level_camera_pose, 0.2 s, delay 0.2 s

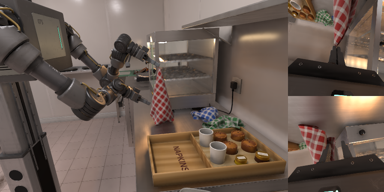R -6 346 977, 77 57 28, -35 0 94, 33. L 62 125 936, 82 58 0, 0 0 100, 1. Base. Camera 456, -2 30 95, 100 7 0
R498586494577557528465500594033 L516531484582558500500500600001 B500500500

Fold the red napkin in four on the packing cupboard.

R500588495577557528465500594033 L516531484582558500500500600003
